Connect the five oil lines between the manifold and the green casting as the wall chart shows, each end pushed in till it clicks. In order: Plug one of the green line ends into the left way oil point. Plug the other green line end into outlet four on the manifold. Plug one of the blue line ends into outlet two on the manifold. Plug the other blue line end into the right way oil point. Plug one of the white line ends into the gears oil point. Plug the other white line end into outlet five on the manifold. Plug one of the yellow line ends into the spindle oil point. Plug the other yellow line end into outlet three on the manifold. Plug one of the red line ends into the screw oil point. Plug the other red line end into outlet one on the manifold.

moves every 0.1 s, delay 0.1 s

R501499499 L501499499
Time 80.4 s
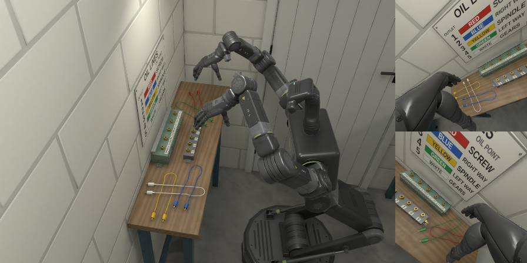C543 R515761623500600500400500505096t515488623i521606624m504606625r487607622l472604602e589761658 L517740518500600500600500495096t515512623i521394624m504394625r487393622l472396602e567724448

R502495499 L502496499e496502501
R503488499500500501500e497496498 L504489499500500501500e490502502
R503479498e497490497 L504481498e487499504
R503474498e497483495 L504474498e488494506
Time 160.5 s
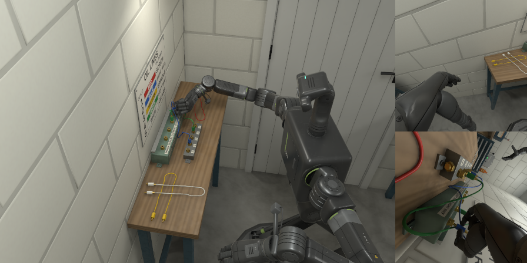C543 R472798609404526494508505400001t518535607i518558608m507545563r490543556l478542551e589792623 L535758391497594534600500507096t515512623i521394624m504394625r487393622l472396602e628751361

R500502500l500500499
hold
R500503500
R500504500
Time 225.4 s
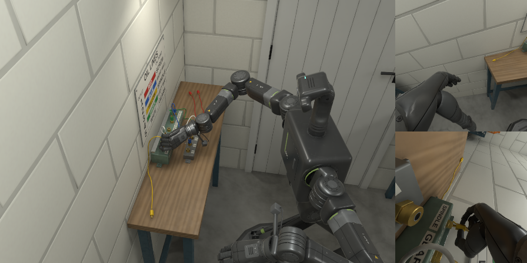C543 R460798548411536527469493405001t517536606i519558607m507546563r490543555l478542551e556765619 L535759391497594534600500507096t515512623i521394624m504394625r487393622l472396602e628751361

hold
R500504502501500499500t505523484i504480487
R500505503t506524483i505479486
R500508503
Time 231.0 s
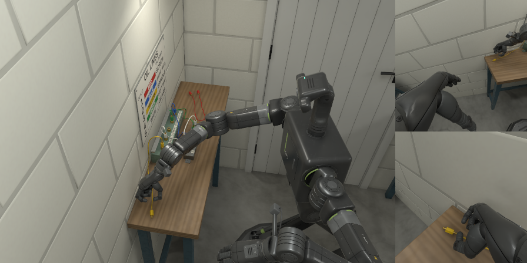C543 R455812475507592462401504490011t517529606i518566607m506543574r490541566l478539560e525777558 L535759391498594534600500507096t515512623i521394624m504394625r487393622l472396602e627751361

hold
R501499501500500500500
hold
R500499502
R502503497
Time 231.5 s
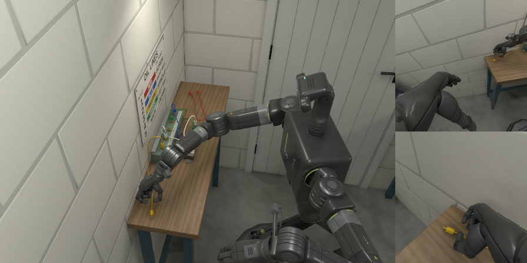C543 R455812475507592462400503491011t517529606i518566607m506543574r490541566l478539560e525777558 L535759391498594534600500507096t515512623i521394624m504394625r487393622l472396602e627751361

R504512489
R506519485
R505520488500499500500
R503519494
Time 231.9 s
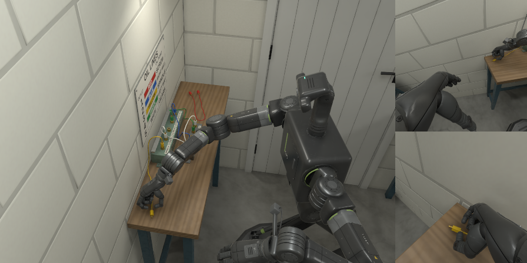C543 R456819470507592462401504490011t517529606i518566607m506543574r490541566l478539560e526780554 L535759391498594534600500507096t515512623i521394624m504394625r487393622l472396602e627751361

R501515499
R501511501
hold
hold
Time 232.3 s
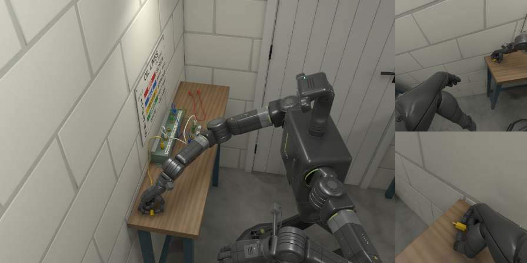C543 R456824470507592461401503490011t517529606i518566607m506543574r490541566l478539560e527782553 L535758391498594534600500507096t515512623i521394624m504394625r487393622l472396602e627751361

Rt500499500i499500501
Ri499500502
Rt500504500i500496501
hold
Ri500496500
Rt500502500i500496500
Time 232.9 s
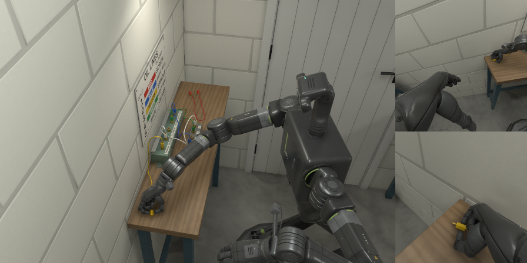C543 R456824470507592461401503490007t517532606i518563607m506543574r490541566l478539560e527782553 L535759391498594534600500507096t515512623i521394624m504394625r487393622l472396602e627751361

Ri500496501
Rt500502500i500496501
Rt501500500i500501500
Rt501507496i501493496m500500499r500500499l501500499
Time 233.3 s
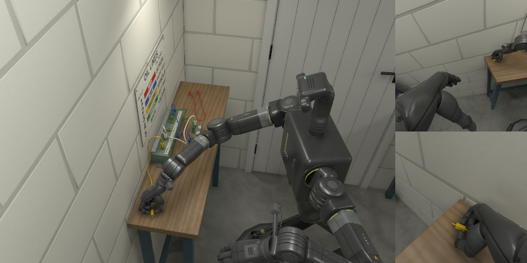C543 R456823470507592461401503490004t517533606i518561607m506543574r490541566l478539560e527782553 L535759391498594534600500507096t515512623i521394624m504394625r487393622l472396602e627751361

Rt502516491i503484491m500500497r500500497l501500497
Rt503522486i505479487
R501502501i504481488m500500497r500500497l501500497
R501505501t503523486i503480488m500500497r500500497l501500497
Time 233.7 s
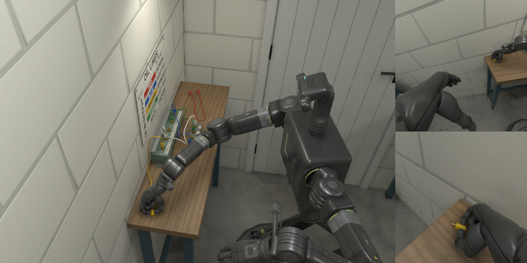C543 R456824470507592462401503490000t518535605i519558605m506543571r490541563l479539557e527783553 L535759391498594534600500507096t515512623i521394624m504394625r487393622l472396602e627751361

R500501502m500500497
R500493502m500500497r500500497l500500498
R499483502m500500497l500500498
R499474501t503520487i504481488m500500497r500501497l500500498
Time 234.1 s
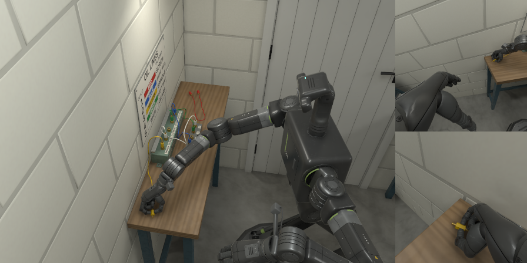C543 R456823470507592462401504490000t518536605i519558606m506544568r490540560l479539554e527781553 L535759391498594534600500507096t515512623i521394624m504394625r487393622l472396602e627751361

R501477502t502516490i503484491m500500497l500501498e496487502
Rt502512493i502488494m501500497r500501497l500501498
R501496501t501509495i501491496m501500497
Ri502491496m500501498r499501498l500501499
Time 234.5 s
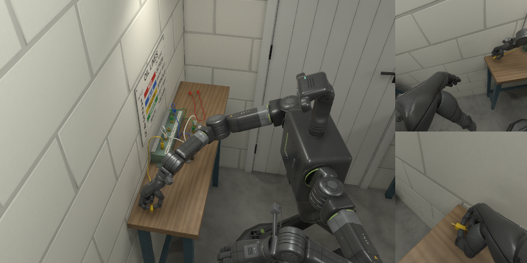C543 R456816470507592462401503490001t518535606i518558607m507544563r490541556l479540551e526778554 L535759391498594534600500507096t515512623i521394624m504394625r487393622l472396602e627751361

hold
hold
R506487506502500501500
R513474512505500501500t502509495i501492496r500501500l500501500
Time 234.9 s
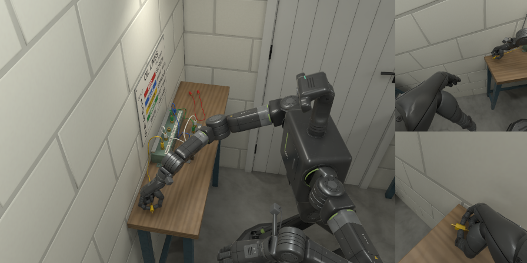C543 R457815470507592462401504490001t517535606i519558607m506545562r490542556l478541551e526778555 L535759391498594534600500507096t515512623i521394624m504394625r487393622l472396602e628751361

R521462520509499502500t502510495
R527457528513498503500t502512494i501490495
R531459537517497505500t502514492i501489494
R533466543520497505500t503515491i502487493e498472529
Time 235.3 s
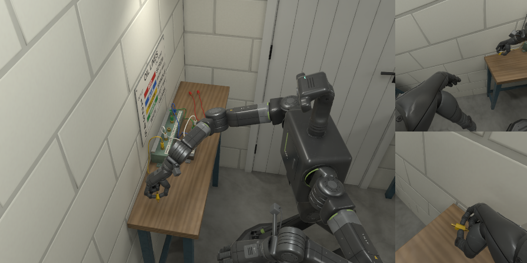C543 R465800480503597476401501489001t517535606i519558607m506545562r490543556l478542551e524769565 L535759391498594534600500507096t515512623i521394624m504394625r487393622l472396602e628751361

R534472547522498505500t503517490i503486492e500471529
R533475548523498505500t503518488i503484490
R532476550524497505500i503485491
R531478551524497505500t503520488i504483490
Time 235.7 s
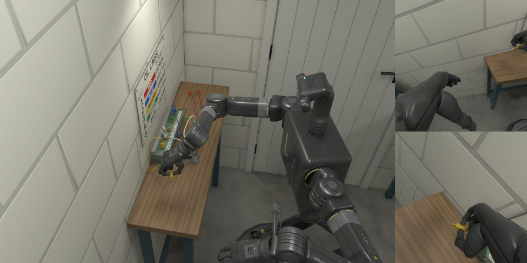C543 R480787503494599511401496484001t518535605i519558606m506545562r490543556l478542551e525759577 L535759391498594534600500507096t515512623i521394624m504394625r487393622l472396602e627751361

R529481553525497506500i503483490e508475525
R526485556526497506500e512464529
R521489557527497506500e516452530
R517493560528498506500e518460529
